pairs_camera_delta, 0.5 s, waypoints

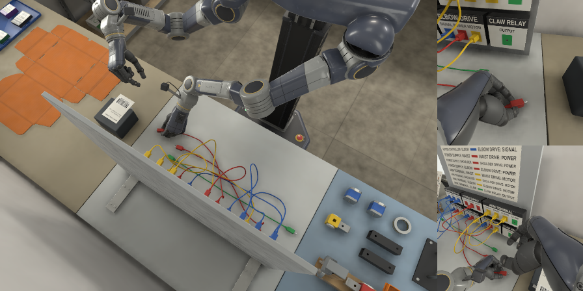R -264 -221 947, 55 59 59, -32 80 -50, 12, tips 15 28 124, 15 66 126, 7 43 74, -10 40 66, -21 39 59. L -226 -63 1160, -58 28 77, 6 -92 38, 1, tips 15 -35 124, 16 -59 125, 7 -44 71, -10 -40 63, -21 -39 57. Base. Camera 1056, -3 -38 -92

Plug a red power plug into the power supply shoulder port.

R: position x=+0 y=+0 z=+0 rotation rx=+0.0 ry=-0.1 rz=+0.0 grip=-1 thumb thumb_x=-1 thumb_y=+0 thumb_z=+0 index index_x=+0 index_y=+0 index_z=+0 middle middle_x=+0 middle_y=+0 middle_z=+0 ring ring_x=+0 ring_y=+0 ring_z=+0 little little_x=+1 little_y=+0 little_z=-1 | L: position x=-1 y=-9 z=-21 grip=-1 thumb thumb_x=+0 thumb_y=-7 thumb_z=-2 index index_x=+1 index_y=+7 index_z=-2 middle middle_x=+0 middle_y=+0 middle_z=-5 ring ring_x=+0 ring_y=+0 ring_z=-5 little little_x=+0 little_y=-1 little_z=-4 | base forward=+0 left=+0 turn_left=+0.0
